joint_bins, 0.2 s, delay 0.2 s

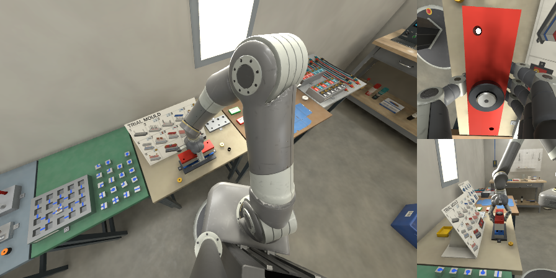R joints -26 29 22 127 -31 32 18, 352 302 105, 0 1 -100, 77 64 0, 52, tips 0 -38 175, 30 36 178, 0 36 178, -30 36 178. Torso joints 865. Base. Camera 8 169 859, 51 9 -85, 17 -99 0

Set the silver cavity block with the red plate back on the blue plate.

125 132 125 128 126 123 132 61 128 128 128 128 128 128 128 128 128 128 128 128 128 128 128 128
